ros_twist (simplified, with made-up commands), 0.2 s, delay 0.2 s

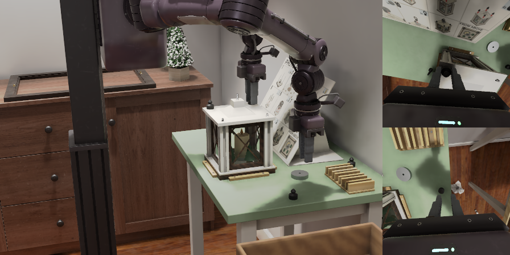R 455 -338 132, 0 0 -100, 2 -100 0, 22. L 423 28 199, 0 0 -100, 15 -99 0, 24. Base. Camera -124 -1646 682, 19 93 -31, 98 -21 -4

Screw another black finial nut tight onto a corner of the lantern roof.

right_twist: {linear: {x: 0.000, y: 0.000, z: 0.000}, angular: {x: 0.00, y: 0.00, z: 0.00}}
right_gripper: {position: 0.022}
left_twist: {linear: {x: 0.000, y: 0.000, z: 0.000}, angular: {x: 0.00, y: 0.00, z: 0.00}}
left_gripper: {position: 0.039}
cmd_vel: {linear: {x: 0.000, y: 0.000}, angular: {z: 0.00}}
